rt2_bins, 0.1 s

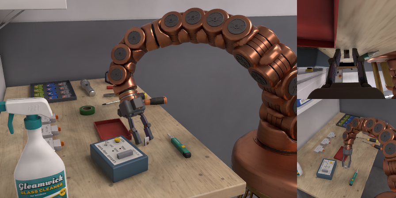R 468 211 20, -53 31 -79, -50 -86 0, 34. Camera 118 972 472, 38 -86 -35, -91 -41 1

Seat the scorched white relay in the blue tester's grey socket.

0 127 127 128 128 128 108 162
